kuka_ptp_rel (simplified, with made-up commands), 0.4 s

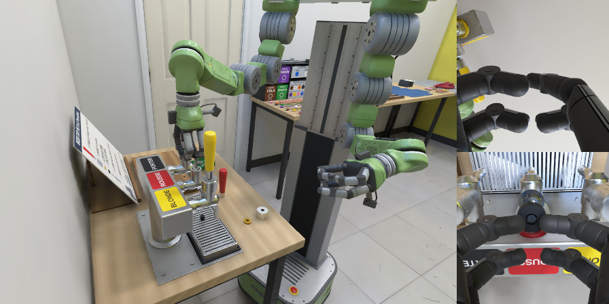R joints -14 30 44 38 122 146 62, 616 -62 269, 0 0 -100, 29 96 0, 11, tips 18 -14 129, 18 14 129, -18 15 130, -18 -15 131. L joints 40 -9 -3 123 93 -80 -151, 519 282 293, 92 -36 -16, 40 85 35, 0, tips 0 0 146, 18 -11 108, -18 -11 108, -18 11 108. Torso joints 831. Base. Camera 998 455 605, -64 -62 -45, -71 70 4

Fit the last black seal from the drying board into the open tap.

R: PTP_REL {A1 0.08, A2 0.02, A3 -3.49, A4 1.88, A5 2.53, A6 -3.25, A7 2.43}
R: GRIP(14.1)
R: SET_thumb({thumb_x 0.0, thumb_y -0.8, thumb_z 1.3})
L: PTP_REL {A1 -0.12, A2 0.11, A3 0.01, A4 -0.10, A5 -0.14, A6 0.09, A7 0.06}
